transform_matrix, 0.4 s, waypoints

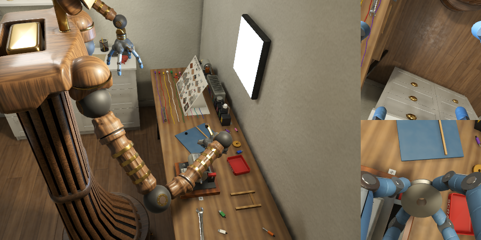R 646 -166 1007, 12 59 -80, 82 -52 -25, 54, tips 0 -36 178, 38 0 178, 0 37 178, -35 0 178. L 329 529 1215, 0 -1 -100, -49 -87 0, 195, tips 0 110 179, 110 0 179, 0 -110 179, -110 0 179. Base. Camera 71 -1170 2166, 28 71 -64, 94 -34 2
right matrix: 0.564 0.817 0.122 0.646 0.623 -0.518 0.586 -0.166 0.542 -0.254 -0.801 1.007; gripper: 0.054; thumb: 0.000 -0.036 0.178; index: 0.038 0.000 0.178; middle: 0.000 0.037 0.178; ring: -0.035 0.000 0.178
left matrix: 0.874 -0.485 0.000 0.329 -0.485 -0.874 -0.005 0.529 0.002 0.005 -1.000 1.215; gripper: 0.195; thumb: 0.000 0.110 0.179; index: 0.110 0.000 0.179; middle: 0.000 -0.110 0.179; ring: -0.110 0.000 0.179
base: 0.000 0.000 0.000

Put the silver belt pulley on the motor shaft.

right matrix: 0.616 0.773 0.153 0.613 0.417 -0.484 0.770 -0.256 0.669 -0.410 -0.620 1.029; gripper: 0.039; thumb: 0.000 -0.026 0.174; index: 0.021 0.000 0.171; middle: 0.000 0.020 0.172; ring: -0.020 0.000 0.172
left matrix: 0.874 -0.485 -0.001 0.329 -0.485 -0.874 -0.004 0.529 0.001 0.004 -1.000 1.215
